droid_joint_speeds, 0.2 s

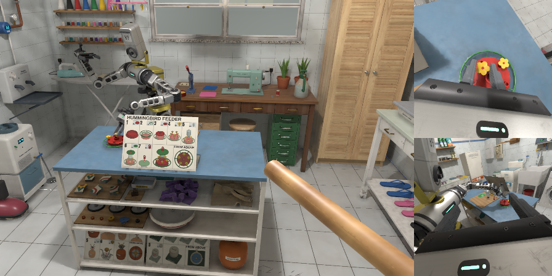R joints 59 26 3 99 -53 97 -25, 367 -153 446, -22 97 -7, 97 23 6, 110. L joints -46 75 40 107 -120 45 25, 441 525 87, 68 13 -72, 19 -98 0, 29. Torso joints 365. Base. Camera 952 2350 880, -50 -76 -42, -84 55 0

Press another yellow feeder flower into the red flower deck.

[0.00, 0.00, 0.00, 0.01, 0.00, 0.00, 0.01, 0.00, 0.09, 0.40, -0.36, -0.28, 0.07, -0.31, 0.21, 1.00, 0.000, 0.000, 0.000, 0.00]
